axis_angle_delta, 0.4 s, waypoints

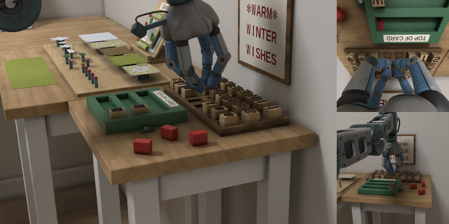R 613 -241 61, 22 -2 -97, 75 65 16, 18, tips 0 -19 157, 18 0 157, 0 18 157, -18 0 157. Base. Camera 155 -1108 337, 38 86 -33, 91 -41 -4

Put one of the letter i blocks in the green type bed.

position: -0.1 0.0 -3.1; rotation: -0.61 -0.43 -0.66 0.1; gripper: 1.8; thumb: 0.0 0.0 0.0; index: 0.1 0.0 0.0; middle: 0.0 0.0 0.0; ring: 0.0 0.0 0.0
base: 0.0 0.0 0.0
